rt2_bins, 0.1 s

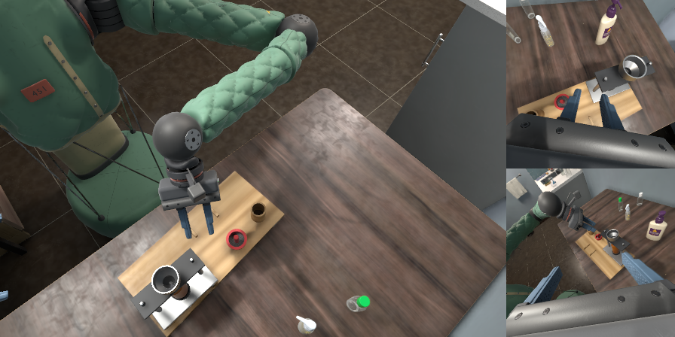R 573 -280 1099, 34 75 -57, 85 -50 -17, 110. L 721 -23 938, 48 -36 -80, -60 -80 0, 35. Camera 944 -102 1614, -31 34 -89, 74 67 0

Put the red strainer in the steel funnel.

0 128 128 128 128 128 128 0 128 143 117 128 128 131 174
